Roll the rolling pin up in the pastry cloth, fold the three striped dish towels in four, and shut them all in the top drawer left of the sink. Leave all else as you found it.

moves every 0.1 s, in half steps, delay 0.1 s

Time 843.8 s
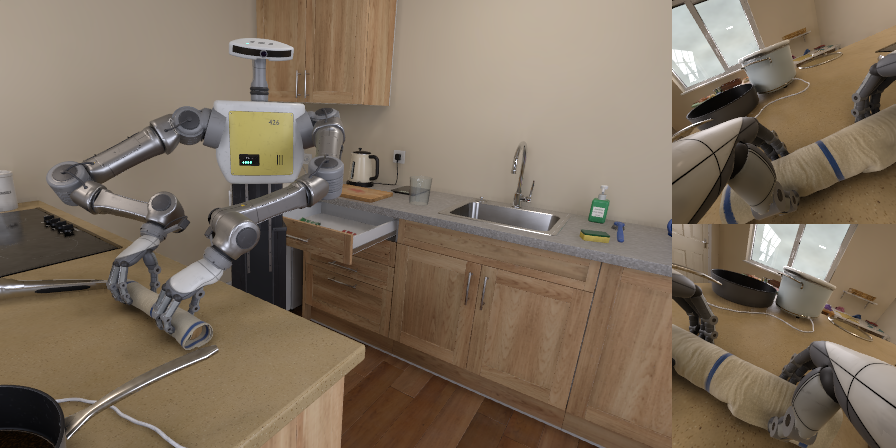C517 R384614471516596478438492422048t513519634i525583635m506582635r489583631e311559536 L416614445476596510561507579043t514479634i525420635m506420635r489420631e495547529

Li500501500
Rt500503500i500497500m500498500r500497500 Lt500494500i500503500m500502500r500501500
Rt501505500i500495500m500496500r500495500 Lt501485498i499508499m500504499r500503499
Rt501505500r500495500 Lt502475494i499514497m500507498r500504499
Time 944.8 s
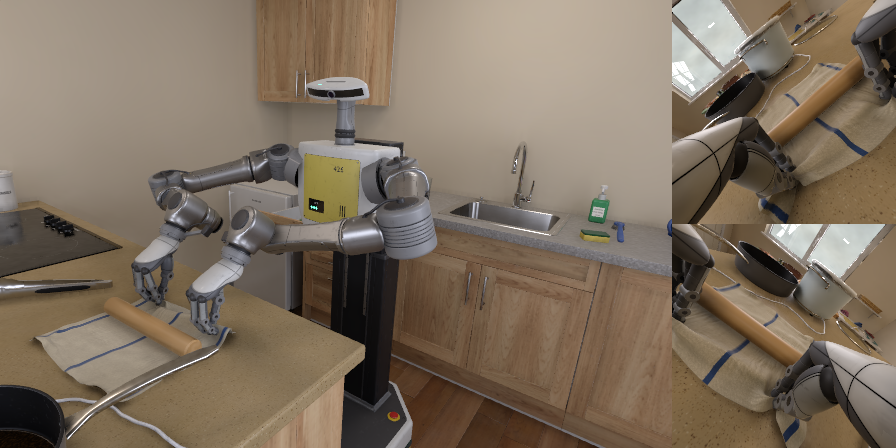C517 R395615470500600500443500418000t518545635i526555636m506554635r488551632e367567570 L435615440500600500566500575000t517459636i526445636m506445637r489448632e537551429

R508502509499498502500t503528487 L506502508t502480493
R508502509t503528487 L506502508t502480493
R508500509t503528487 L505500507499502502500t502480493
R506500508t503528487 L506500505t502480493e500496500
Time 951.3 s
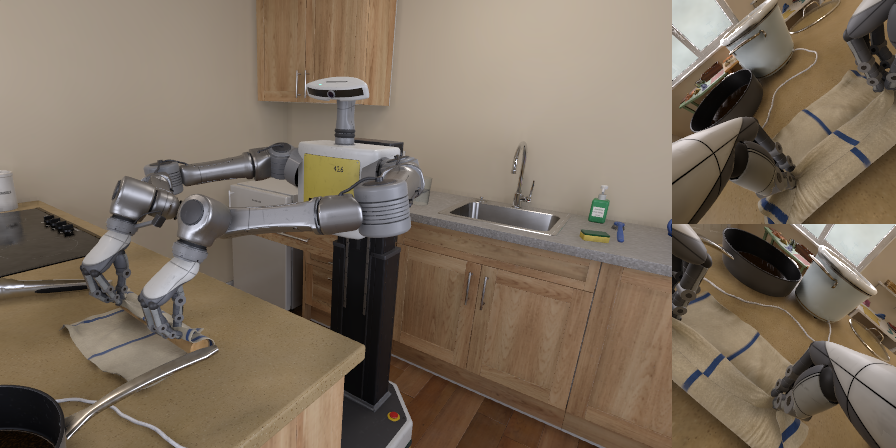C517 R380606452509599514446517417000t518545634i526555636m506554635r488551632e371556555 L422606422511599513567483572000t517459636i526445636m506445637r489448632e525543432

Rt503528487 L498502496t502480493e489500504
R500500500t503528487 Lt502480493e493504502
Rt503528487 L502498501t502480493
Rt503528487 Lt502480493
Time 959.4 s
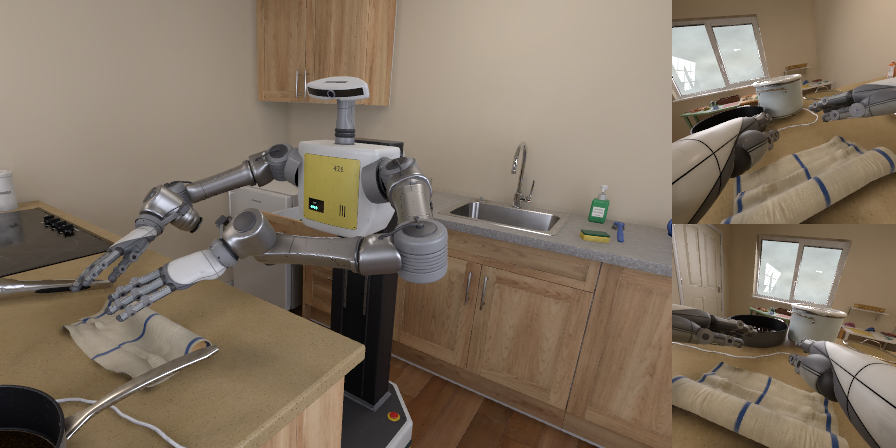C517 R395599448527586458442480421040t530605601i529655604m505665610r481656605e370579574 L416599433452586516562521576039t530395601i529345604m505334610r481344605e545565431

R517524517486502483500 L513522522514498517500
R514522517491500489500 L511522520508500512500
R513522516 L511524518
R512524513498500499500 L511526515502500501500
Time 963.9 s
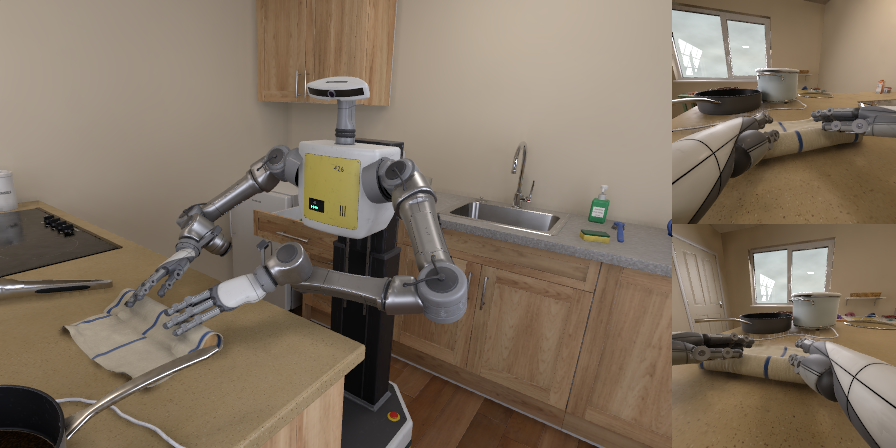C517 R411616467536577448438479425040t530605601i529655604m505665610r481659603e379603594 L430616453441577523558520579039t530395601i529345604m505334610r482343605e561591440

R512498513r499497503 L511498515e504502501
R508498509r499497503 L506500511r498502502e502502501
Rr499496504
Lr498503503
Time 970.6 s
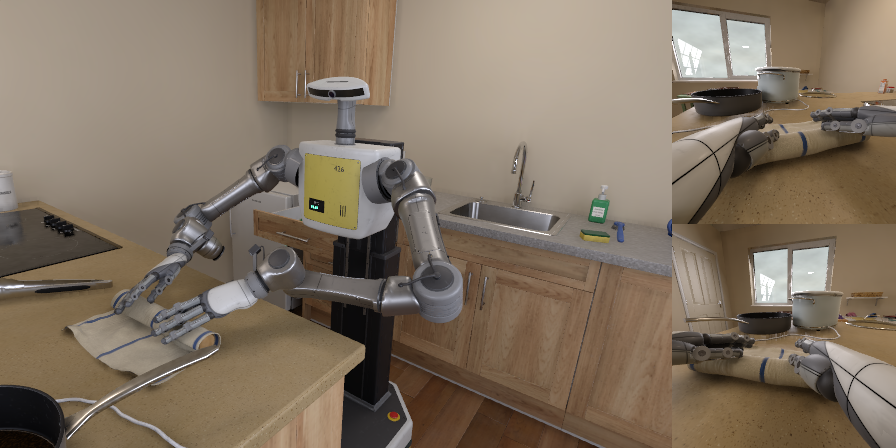C517 R407617461536578448438479425040t530605601i529655604m505665610r480656605e378601590 L426617448441577523558521579039t530395601i529345604m505334610r481342604e558590439

R488502487r499499501 L488504487
R486502483 L485506484r499502502
R486502483 L483506486r499502501
R486502483 L486504485r499502500
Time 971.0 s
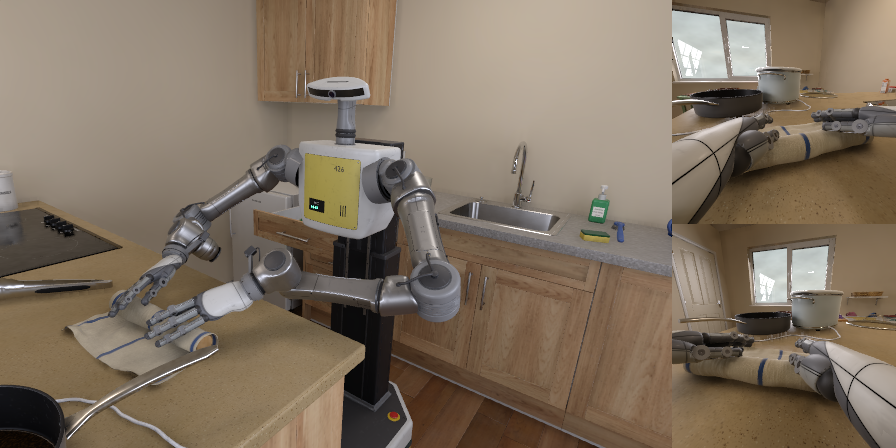C517 R405618458537577448438479425039t531605600i529655604m505665610r480656606e378601588 L424618445441578523558521579039t530395601i529345604m505334610r482345607e556589439

R486502483 L486504485
R486502483r501500500 L485504484r498499496
R486502483 L486502483r500497496
R486502483t500498502e497490485 L486500483t499502502r500499500
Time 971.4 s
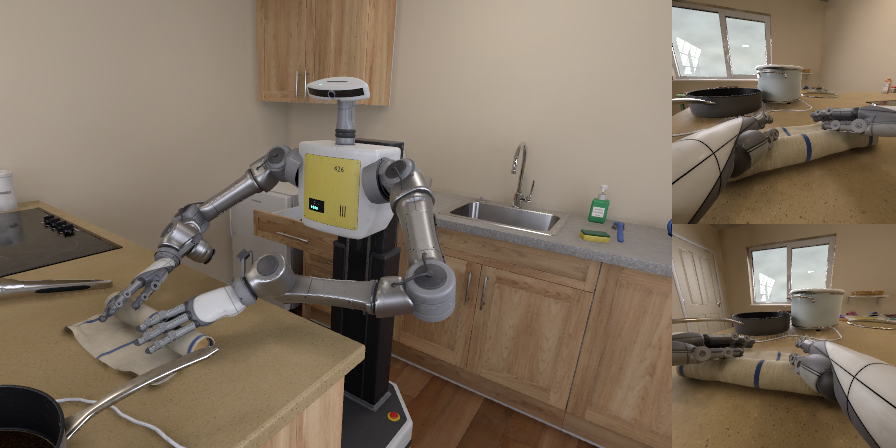C517 R402618454537577448438480425039t531605600i529655604m505665610r480656606e378600585 L421619441441577524558520579038t531394599i529345604m505334610r480346606e554589438

R487500484 L487498484t499502503r501501502
R486500483 L487500484r500500501e484492497
R487500484 L487500484t500501500r500498499e484494497
R487500484 L487500484t500500499e483496498
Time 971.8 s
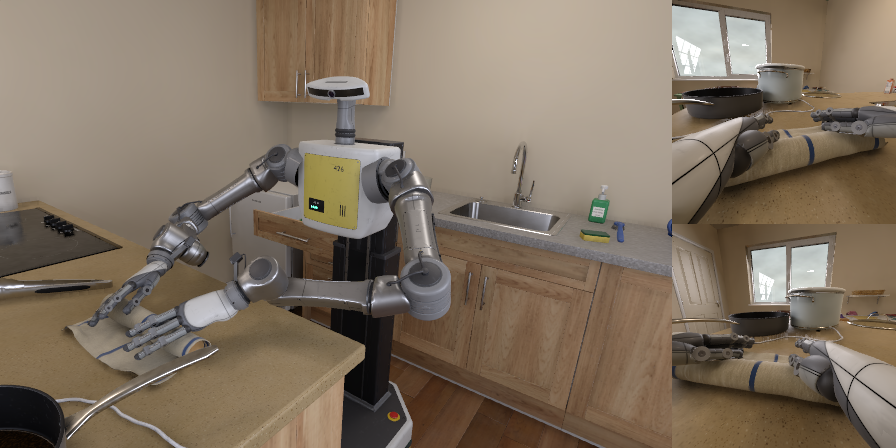C517 R398619450537577448437480425040t530604601i529655604m505665610r481656606e377598582 L418619437441577524558520579040t530396602i529345604m505334610r481345606e551587438

R486500483 L487500484e483496498
R486500483 L486500483e483496498
R487500484 L487502484r500500499e484498500
L494500489e490500499
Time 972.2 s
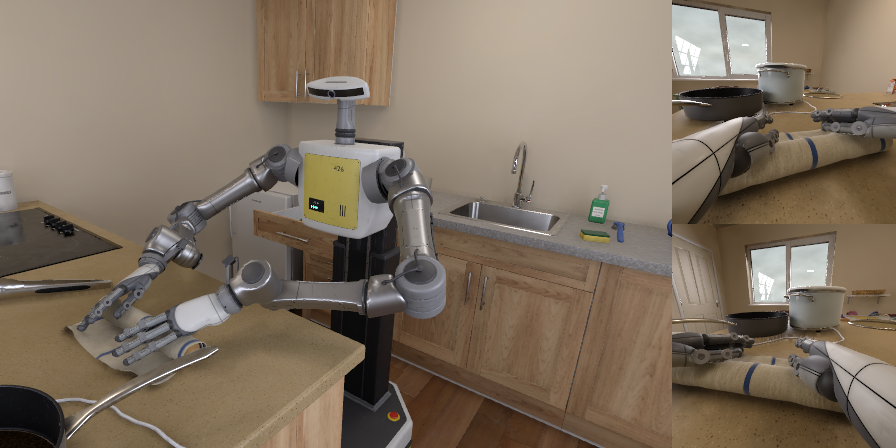C517 R395619446537577448437480425040t530604601i529655604m505665610r481656606e377597579 L414619433441577524558520579039t531395600i529345604m505334610r481343605e548586437

R498498499 Lr500501500e494500500
R502498501
Rt500501500 Lt500500501
Lr500499500
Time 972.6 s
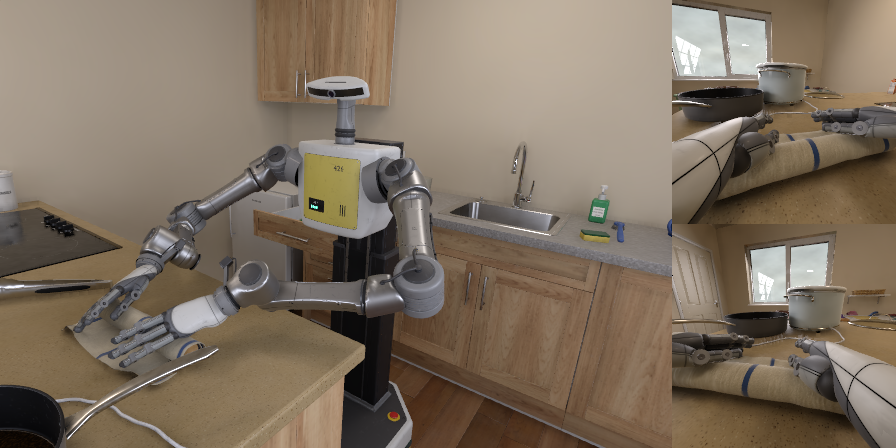C517 R395619445537577448437480425041t530604602i529655604m505665610r481656606e377596578 L414619432441577524558520579040t530396600i529345604m505334610r481344605e547586437

hold
Rt501502497
Rt501503496
R503490503t500502498 L502490504
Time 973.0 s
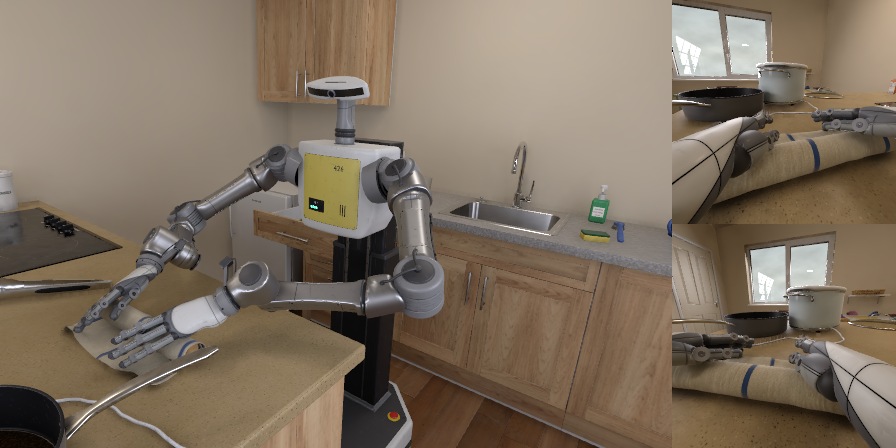C517 R395619445537577448437480425039t531605600i529655604m505665610r481656606e377596578 L414619432441577524558520579039t530395601i529345604m505334610r481343605e547586437

R503482505t500499502 L505482507
R505476507 L508476509
R506476508 L511476512
R511478512 L513478516
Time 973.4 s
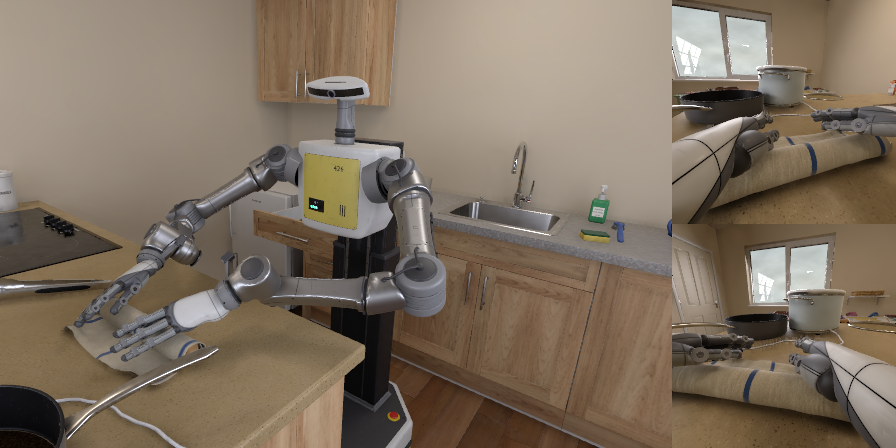C517 R395616446537577448437479425039t531605601i529655604m505665610r481656606e376595578 L415616433441577524558520579039t530395601i529345604m505334610r481343605e548585437

R513480516 L516480522
R520480525 L522480530
R530480539 L530480539e521494497
R535482546 L533482544e523496498
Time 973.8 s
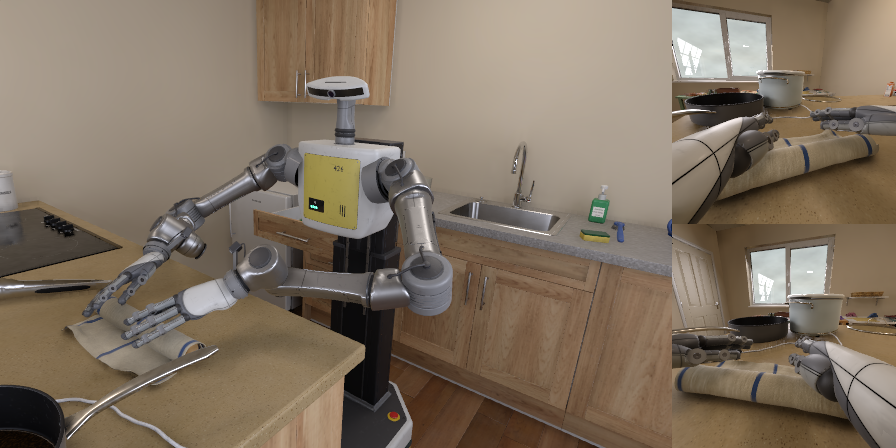C517 R398612450537577448437480425040t530605601i529655604m505665610r481656606e375594580 L419612438441577524558520579039t530395601i529345604m505334610r481343605e551583436

R536486544 L533486544500500500500e521500500
R530494536 L528494538e517502502
R522502530 L524502531
R517506523 L516506524
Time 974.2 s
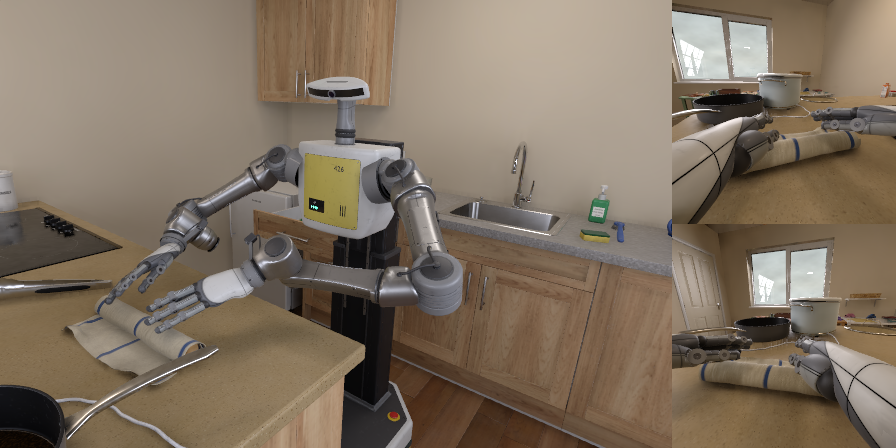C517 R405610458537577448437479425040t530605601i529655604m505665610r481656606e375596586 L425610447441577523557520579039t530395601i529345604m505334610r481343605e556584436

R514508517 L511508518
R509510511 L508508509
R505510504 L505508504
R502508501 L503510503
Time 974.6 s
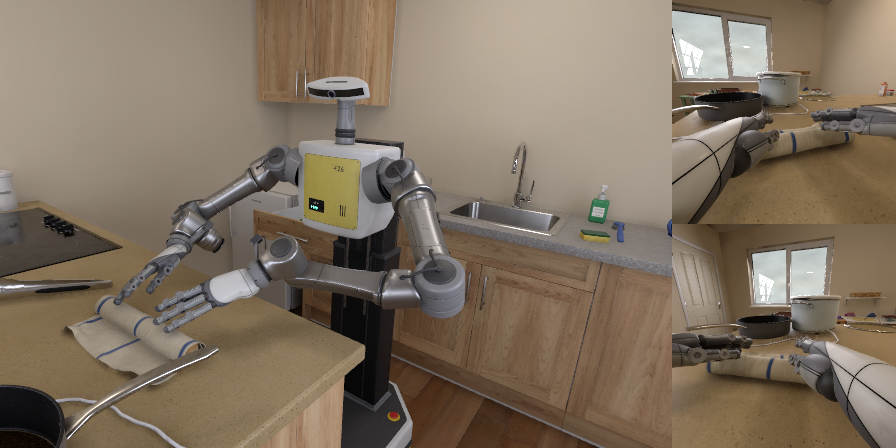C517 R407612461537577448437480425040t530605601i529655604m505665610r481656606e376598589 L427612449441577523558520579039t530395601i529345604m505334610r481343605e558586437

R502508501 L500510503
R502506501 L500506503
R502504501
Rr499499501 Lr499502502
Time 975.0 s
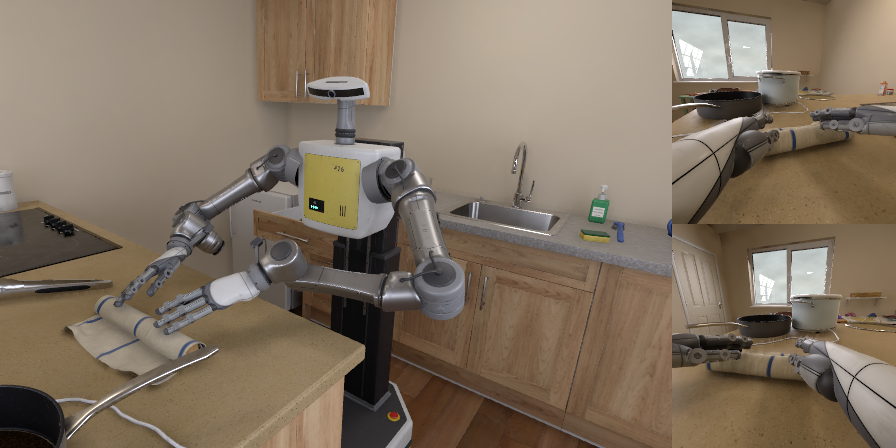C517 R407613461537577448437479425040t530605601i529655604m505665610r482657604e377599589 L427613449441577523558521579039t530395601i529345604m505334610r482342603e558587438

hold
Rr498498502 Lr499503503
L502500501r498504503
Rr498498503
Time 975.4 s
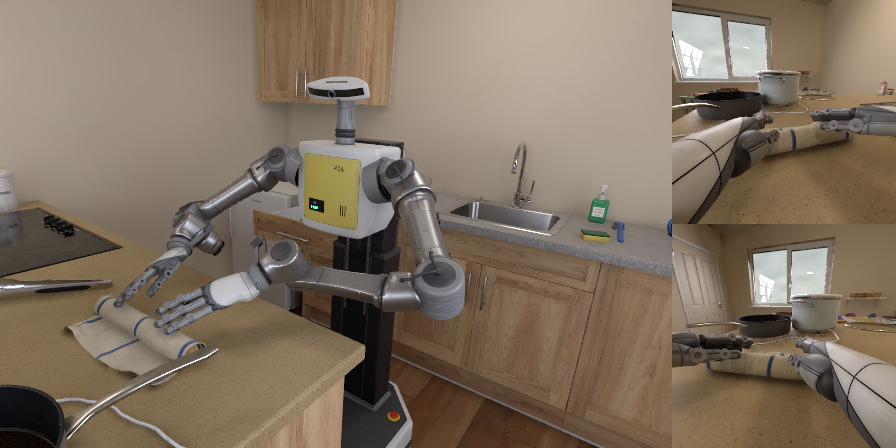C517 R407614461537577448438479425040t530605601i529655604m505665610r482658604e377599589 L427613449441577523558521579039t530395601i529345604m505334610r482342603e558587438

Lr498504504
R500500500r498497503 L500502500r497503504
R494502492 L494502492
R487504484r498497504e495488485 L487504484
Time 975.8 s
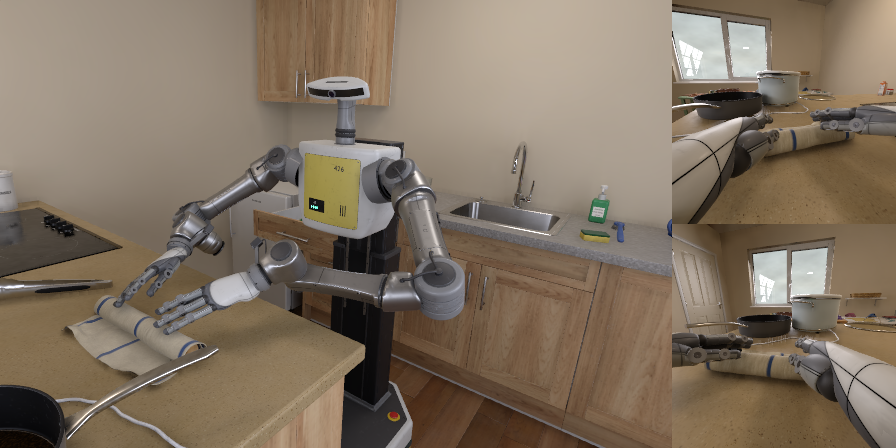C517 R407614461536577448438479425040t530605601i529655604m505665610r482657604e377599589 L427614449441577523558521579039t530395601i529345604m505334610r482343604e558587438

R486504480r497497504 L484506481r497504505
R486504480 L486506480
R486504480r497497503 L486506480
R484506481r497496504 L484506481r497505506
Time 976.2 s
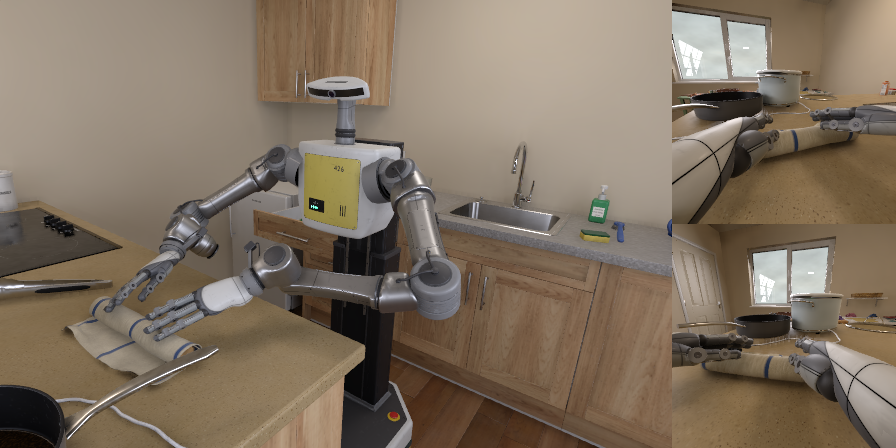C517 R404615457536577448438479425040t530605601i529655604m505665610r482657605e376598586 L424615445441577523558521579039t530395601i529345604m505334610r481343604e556587438

R484506481 L484506481
R486504480 L483506480
R486504480r496497503 L483506480r498504504e483492496
R483504480 L484506481e483490496
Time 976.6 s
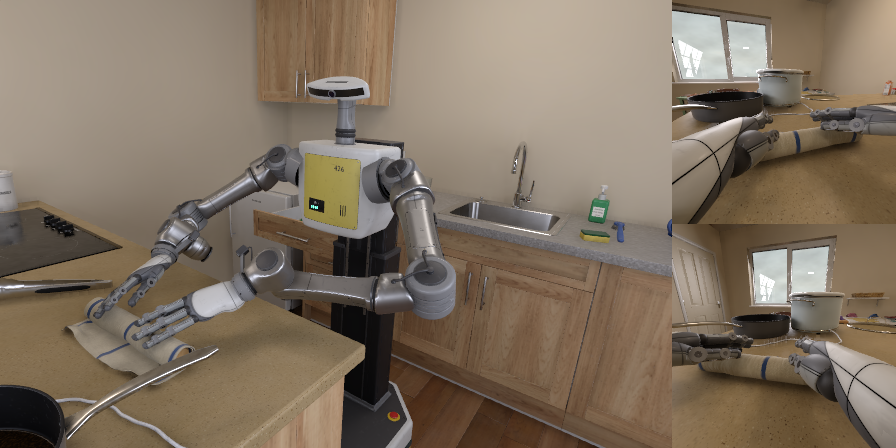C517 R400616452536577448438479425040t530605601i529655604m505665610r481656606e376597583 L420615440441577523558521579039t530395601i529345604m505334610r480343605e553587438

R483504480 L484506481r498505504
R486504480r497498501 L484504481
R484504481r498499501 L484504481r499503502
R484502481r498500500 L484504481r499501501
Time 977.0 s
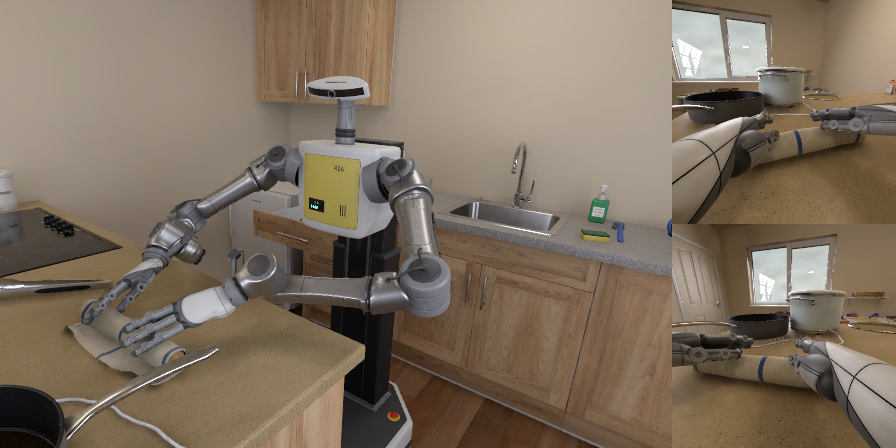C517 R397617447537577448438479424040t530605601i529655604m505665610r480654607e376596580 L417616436441577523558521579039t530395601i529345604m505334610r480347608e550585437

R486502480 L484502481r500499500
R486502480 L484502481
R484502481r499500500 L484502478
R483502480 L486502480r500500501
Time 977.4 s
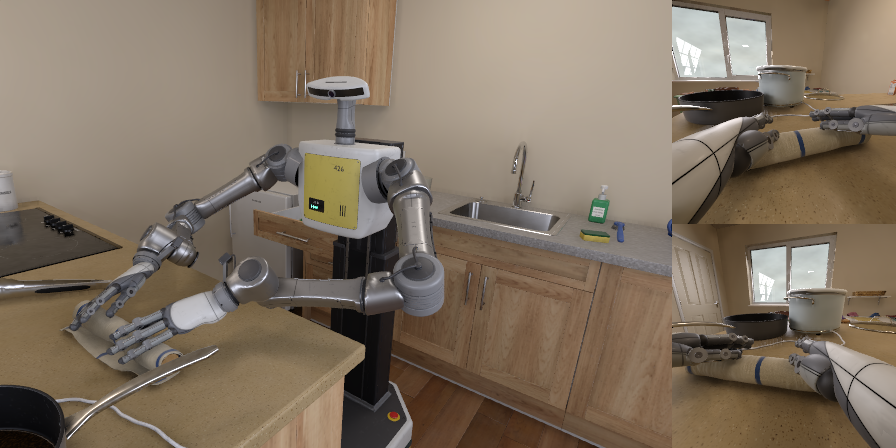C517 R393617443537577449438479424039t530605601i529655604m505665610r479655606e377595576 L413617431441577524558520579039t531395601i529345604m505334610r480345607e547584437

R483502480r500501500 L484502481r500499500
R486500480 L484502481
R486500480 L484502481t500501501r501501500
R486502480r500501499e500488479 L484502481
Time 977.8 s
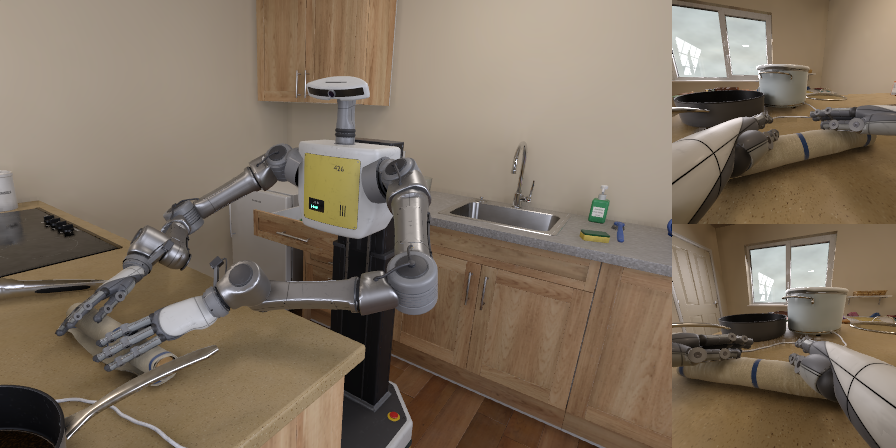C517 R389618438537577448438479425039t531605601i529655604m505665610r480657605e377593572 L409618426441577523558520579039t531395600i529345604m505334610r480344606e544583437

R484502481r501501498 L484502481r501501500
R484500481r501501498 L484502481r500501500e477490499
R486500480r501501498 L484502481t500501501r499497494
R484500481r500501497 L484500478r499495492
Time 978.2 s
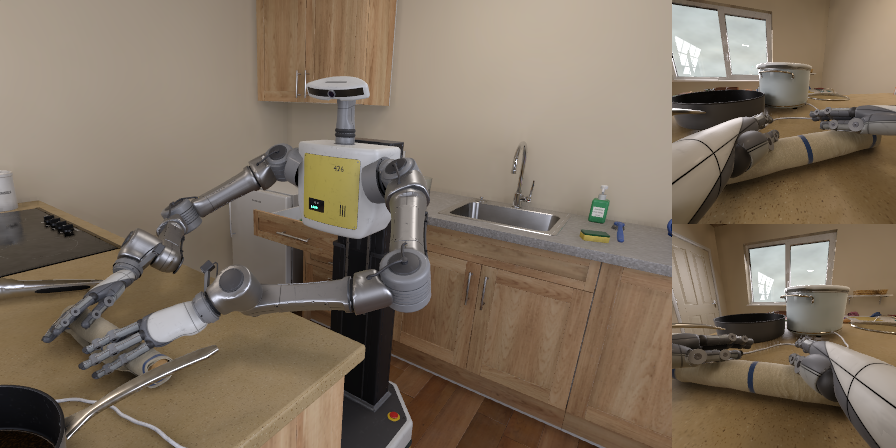C517 R386618434537577449438480425039t530605601i529655604m505665610r481655607e377591568 L406618422441577524558520579039t530395601i529345604m505334610r482348611e540582436

R484498481r500502496 L486500480r499496494
R486498480 L484500481r500498499
R486498480r500502497 L484500481r500501502
R486498483 L486498483r500501502
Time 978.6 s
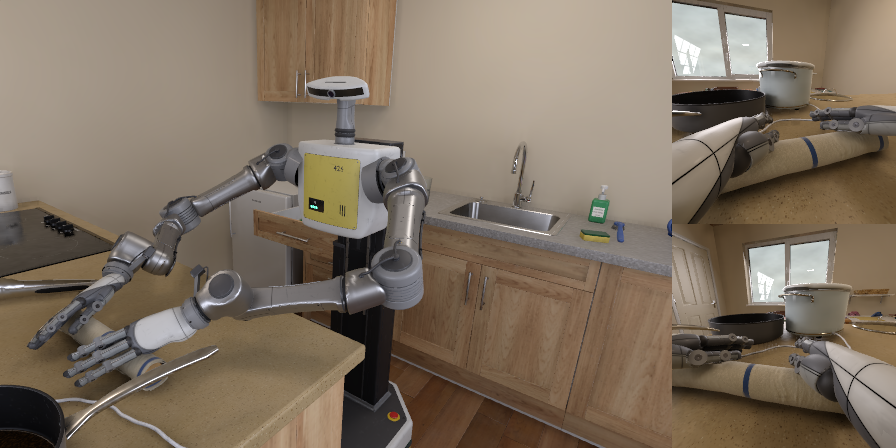C517 R382619429537577449438480425039t530605601i529655604m505665610r481655608e377589564 L402619417441577524558520579040t530396601i529345604m505334610r481342604e536580436

R491498489 L492498488
hold
hold
Lt500499500
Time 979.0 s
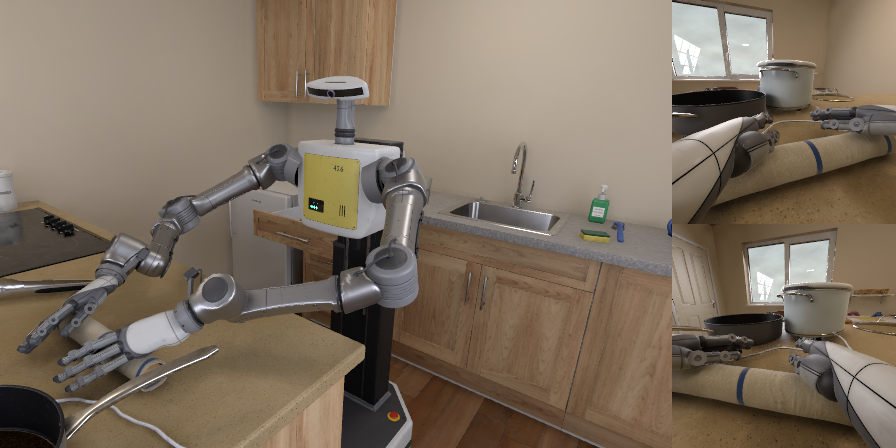C517 R380619427537577448437480425039t530605601i529655604m505665610r482654609e378588562 L400619415441577524558520579040t530396602i529345604m505334610r481343605e533580436

hold
hold
Lt500500501
Lt500499500
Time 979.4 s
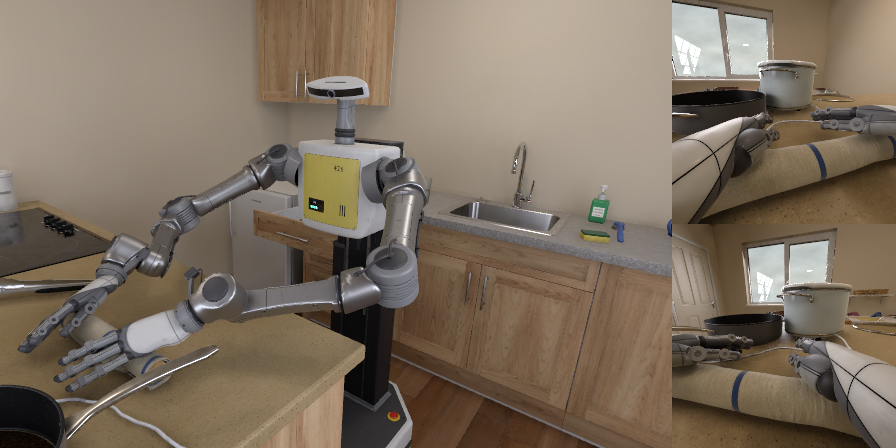C517 R380619427537577448437480425039t530605601i529655604m505665610r482654609e378588562 L400619415441577524558520579040t530396602i529345604m505334610r481343605e533580436

R502498501
R498498496 L497498497
R495498490 L492498491t501497497
R492498488 L491498489t500499500
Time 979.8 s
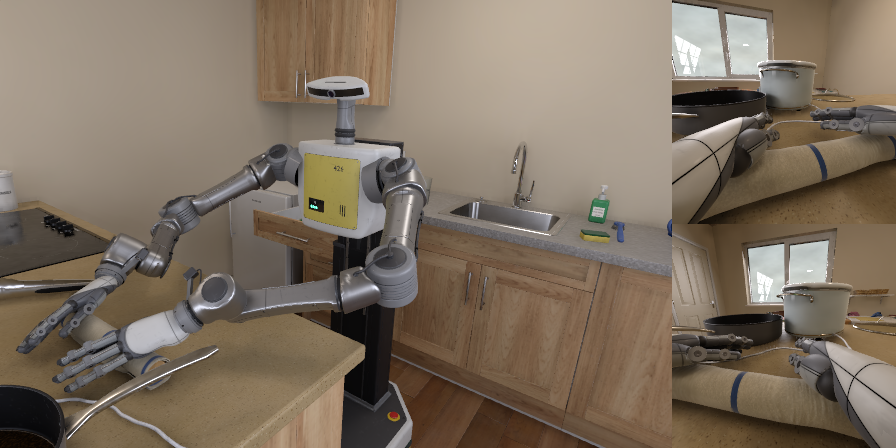C517 R380619426537577448437480425039t530605601i529655604m505665610r482654609e378588561 L400619414441577524558520579040t530396602i529345604m505334610r481343605e533580437

R489498488 L492498488
R491498489 L492496488t500501501
R491498489 L492498488
R491496489 L491498489
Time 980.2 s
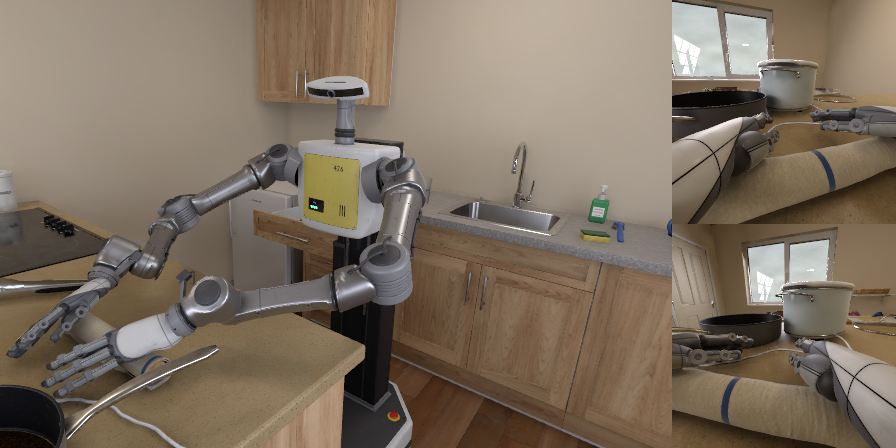C517 R378619423537577448437480425039t530605601i529655604m505665610r482654609e379586558 L397619411441577524558520579040t530396601i529345604m505334610r481343605e530578437

R492496488 L492498488
R492498488 L491498489
R494498489 L492498488
R495498493
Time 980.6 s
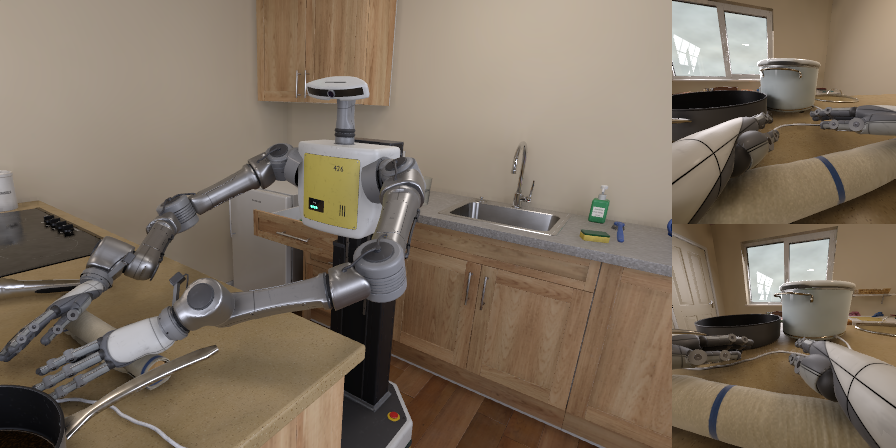C517 R375619420537577448437480425039t530605601i529655604m505665610r482654609e379584555 L395619408441577524558520579039t530395601i529345604m505334610r481343605e527577437

hold
hold
hold
hold
hold
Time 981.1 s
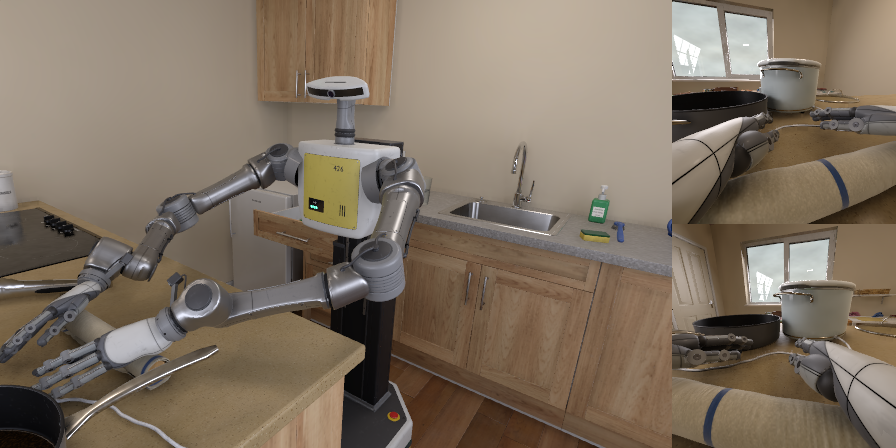C517 R375619419537577448437480425039t530605601i529655604m505665610r482654609e380584554 L395619408441577524558520579039t530395601i529345604m505334610r481343605e526577437

L500498503
hold
L502498504
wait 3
R505486507 L503486505
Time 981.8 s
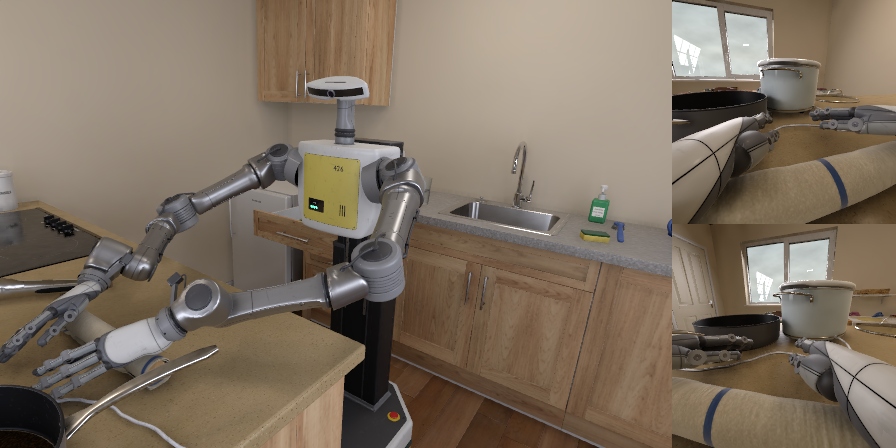C517 R375619419537577448437480425039t530605601i529655604m505665610r482654609e380584554 L395619408441577524558520579039t530395601i529345604m505334610r481343605e526577437

R508474509 L506474508e504480493
R508468512 L509468511
R512466513 L511468515
R514466515502498504500e486474504 L513466516497500497500
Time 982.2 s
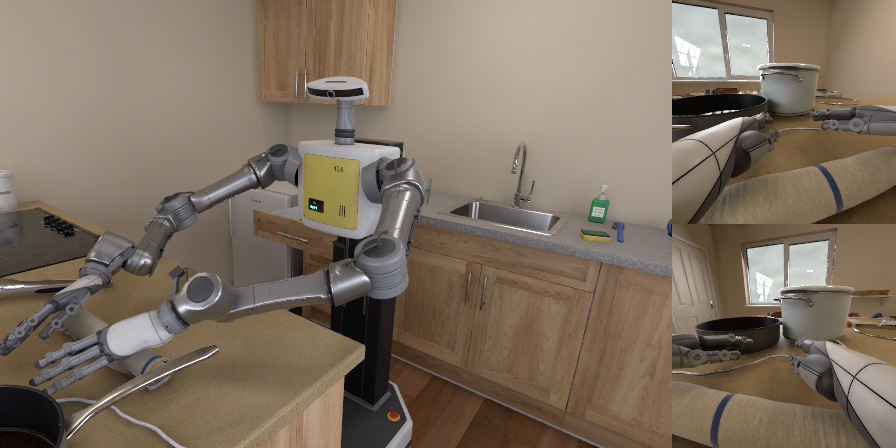C517 R376615421537577448437479425040t530605601i529655604m505665610r482654609e378583556 L396615409441577523558520579039t530395601i529345604m505334610r481343605e527574436

R514464517506496508500e483464504 L514464517494502492500
R513460525511494515500e480454504 L517460520487502484500
R511456533514490523500 L523456522483502477500
R509456542516490527500 L529456525481502476500
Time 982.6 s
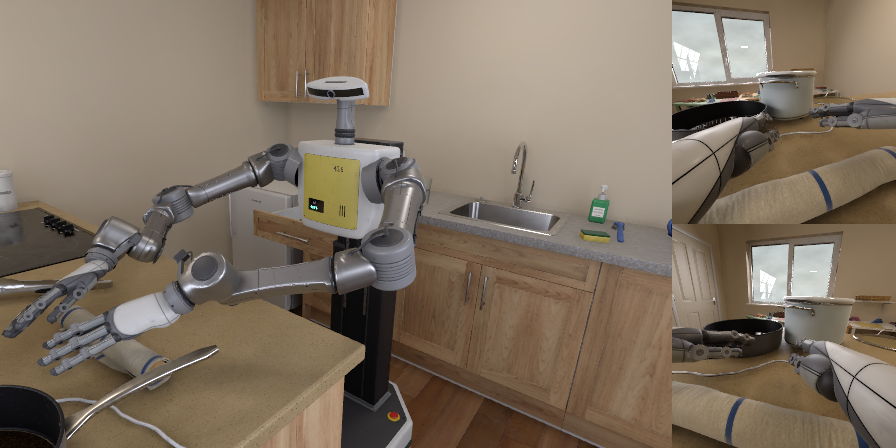C517 R378608424533581452440479423040t530605601i529655604m505665610r482654609e374577558 L399608412445581520559521578039t530395601i529345604m505334610r481343605e530567433

R505456546519490527500 L532456525480502475500
R503460545519490527500 L530460523480502475500
R502464544520490525500 L529464522483502474500e485432495
R499472538524500515500 L524470518492494472500e476430500
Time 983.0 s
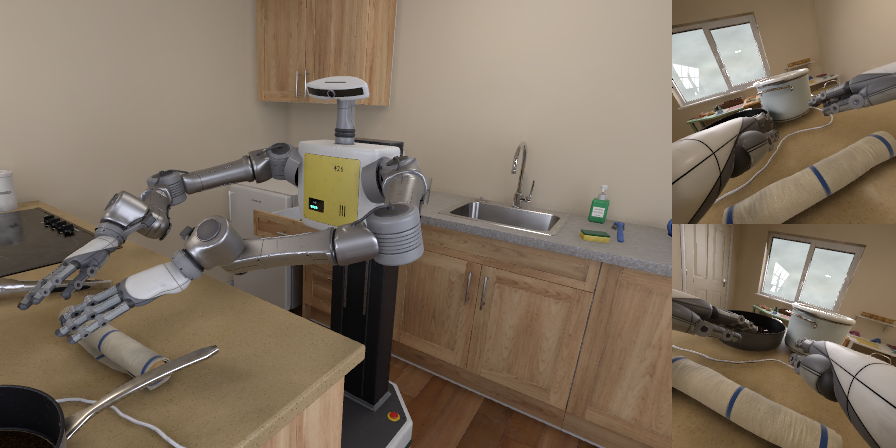C517 R378600434518592465450478416040t530605601i529655604m505665610r482654609e369564562 L405600416460592507563522574039t530395601i529345604m505334610r481343606e531554431

R497474534527512505500 L520474517504486471500
R495478533530516502500r499503496 L518480516509484471500
R492482530527516502500 L515484513508484472500
R497488519517510502500 L511488509504490483500
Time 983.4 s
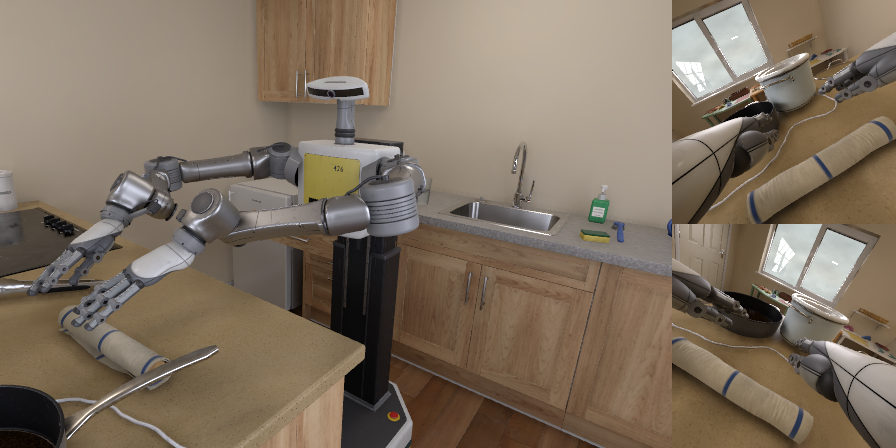C517 R377595442511598482447490416040t530605601i529655604m505665610r481653609e367553561 L411595419479598504560510579039t530395601i529345604m505334610r481343606e527540431

R500494506507504501500
R502498501r500503496 L502496501500500497500
hold
hold
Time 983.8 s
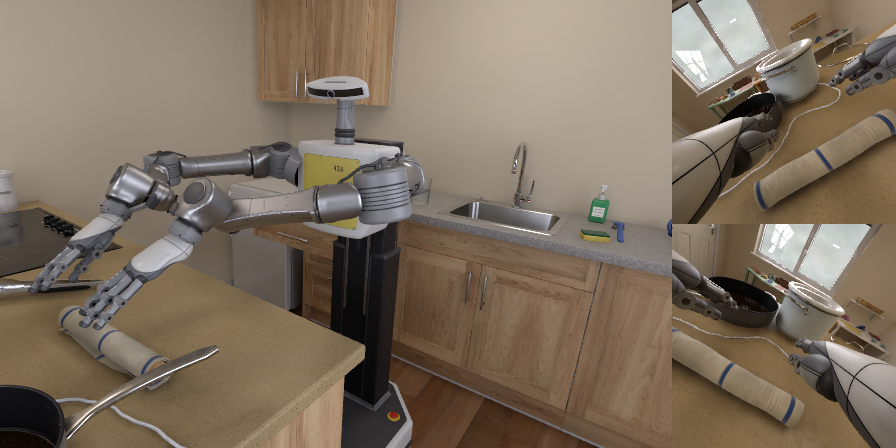C517 R376594445509599489443496418040t530605601i529655604m505665610r481653609e368550560 L412594420486599505557504582039t530395601i529345604m505334610r481343606e524537432

Li500500501
Lt498510510i499505507m500503503r500501500
Lt491540529i498517517m501515513r502507506
Lt484576535i496532525m501532521r504517515
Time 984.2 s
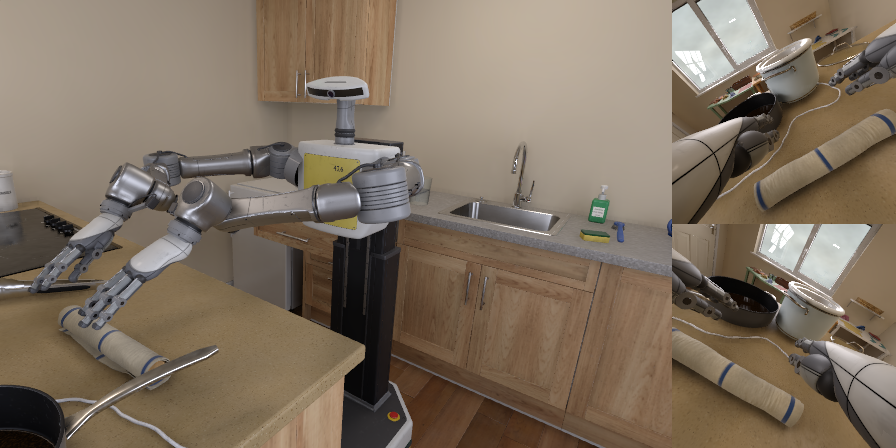C517 R376594445509599489443496418040t530605601i529655604m505665610r481653610e368550560 L412594420486599505557503582041t530397603i529346606m505335611r481344606e524537432

Lt482596521i497533521m502535518r506530520
Lt488571505i498521511m501534511r506533518
Lt494541495i499512505m501522504
Lt498517496m500512502r502512504
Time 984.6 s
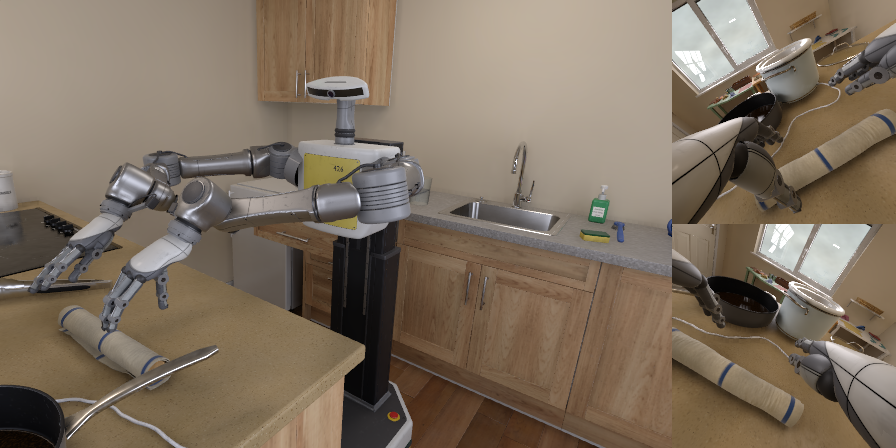C517 R376594445509599489443496418040t530605601i529655604m505665610r481653610e368550560 L412594420486599505557503582098t511493637i525382633m506376633r487375627e524537432

hold
hold
Rt498490510i499495507m500498503
Rt491460529i498487514m501486513r501499501
